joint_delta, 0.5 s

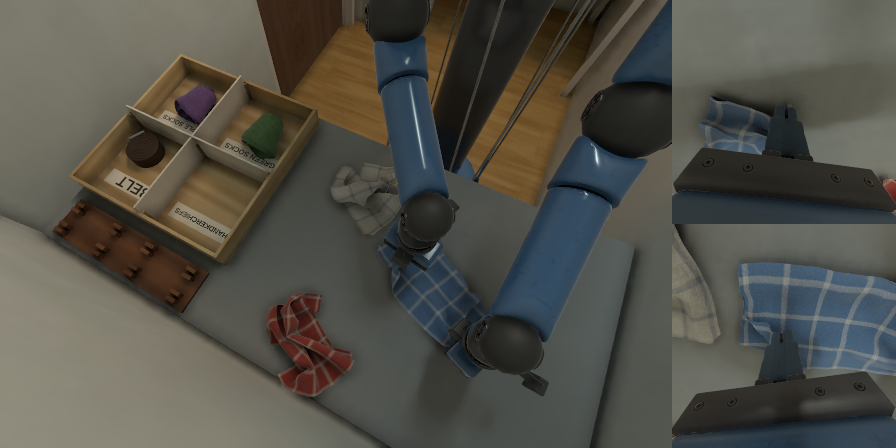R joints -37 17 61 0 -78 46, 434 50 36, 1 0 -100, 15 99 0, 2. L joints 0 22 53 -1 -76 -110, 543 218 34, -2 1 -100, 94 -34 -2, 2. Torso joints 796. Base. Camera 665 47 731, -31 -22 -93, -49 87 -4

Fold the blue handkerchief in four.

R505487555501460414502 L498484562500454502498 B500500500
